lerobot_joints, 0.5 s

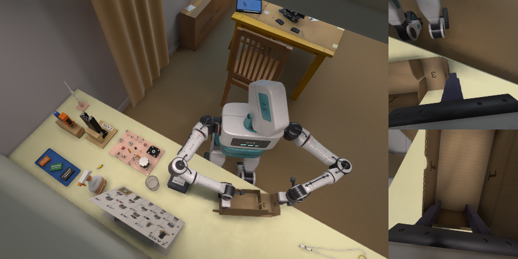R joints 99 30 -112 110 -89 70 -13, 401 -105 735, 0 0 -100, 100 2 0, 75. L joints 81 57 -80 119 86 -95 65, 393 238 795, 1 1 -100, -6 100 1, 0. Torso joints 232. Base. Camera 699 -278 2233, -46 -3 -89, -8 100 1
{"right_j1.pos": 98.9, "right_j2.pos": 29.8, "right_j3.pos": -112.4, "right_j4.pos": 109.9, "right_j5.pos": -88.6, "right_j6.pos": 70.4, "right_j7.pos": -12.8, "right_grip.pos": 58, "left_j1.pos": 80.5, "left_j2.pos": 57.0, "left_j3.pos": -79.7, "left_j4.pos": 119.5, "left_j5.pos": 86.1, "left_j6.pos": -94.8, "left_j7.pos": 65.4, "left_grip.pos": 0, "t1.pos": 232.2, "forward.pos": 0.0, "left.pos": 0.0, "turn_left.pos": 0.0}

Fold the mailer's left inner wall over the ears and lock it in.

{"right_j1.pos": 98.0, "right_j2.pos": 29.6, "right_j3.pos": -113.3, "right_j4.pos": 109.8, "right_j5.pos": -89.9, "right_j6.pos": 69.6, "right_j7.pos": -12.6, "right_grip.pos": 58, "left_j1.pos": 76.0, "left_j2.pos": 68.1, "left_j3.pos": -77.6, "left_j4.pos": 118.5, "left_j5.pos": 88.9, "left_j6.pos": -86.5, "left_j7.pos": 53.2, "left_grip.pos": 0, "t1.pos": 231.5, "forward.pos": -0.2, "left.pos": 0.1, "turn_left.pos": 0.0}
